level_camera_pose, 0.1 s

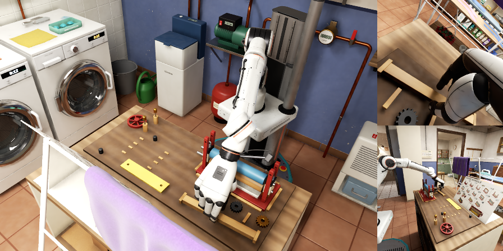R 118 862 597, 0 100 0, -53 0 -85, 16, tips 22 40 176, 22 93 178, 9 61 105, -14 57 93, -30 56 84. Base. Camera 909, 2 64 77, 100 -2 0
R530716399500600500447500415016t500500500i500500500m500500500r500500500l500500500 B500500500

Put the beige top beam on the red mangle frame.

R530718399500600500447500415019t500498501i499502501m500500501r500500501l500500501
